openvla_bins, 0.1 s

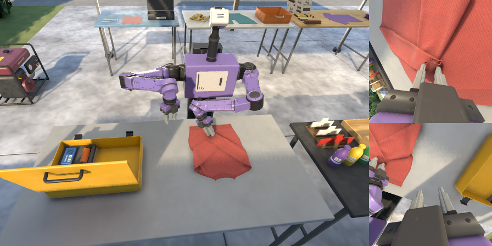R -76 -20 1103, -2 71 70, -76 45 -48, 40. L 169 68 1310, 47 80 38, -66 3 75, 25. Base. Camera 999, 3 -71 -70

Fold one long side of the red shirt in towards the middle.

128 128 128 128 128 128 108 124 121 123 128 128 128 69 128 128 128
